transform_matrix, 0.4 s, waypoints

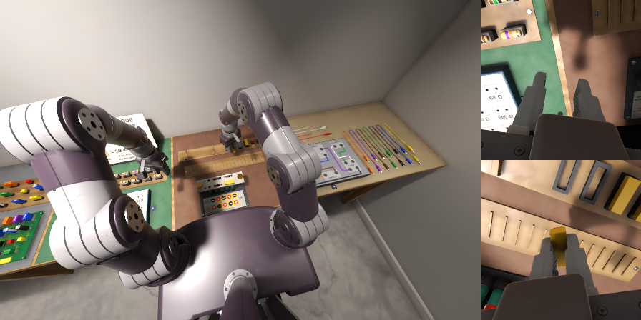R 491 -75 81, 1 0 -100, 52 -85 0, 15. L 398 244 135, -1 0 -100, -33 -94 0, 33. Base. Camera 10 -14 754, 51 -11 -85, -22 -98 0
right matrix: 0.853 0.523 0.005 0.491 0.523 -0.853 -0.002 -0.075 0.003 0.004 -1.000 0.081; gripper: 0.015
left matrix: 0.944 -0.329 -0.008 0.398 -0.329 -0.944 0.000 0.244 -0.008 0.002 -1.000 0.135; gripper: 0.033
base: 0.000 0.000 0.000

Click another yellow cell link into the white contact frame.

right matrix: 0.367 0.930 -0.004 0.411 0.930 -0.367 0.001 -0.051 0.000 -0.004 -1.000 0.119; gripper: 0.000
left matrix: 0.944 -0.329 -0.007 0.398 -0.329 -0.944 0.000 0.244 -0.007 0.002 -1.000 0.135
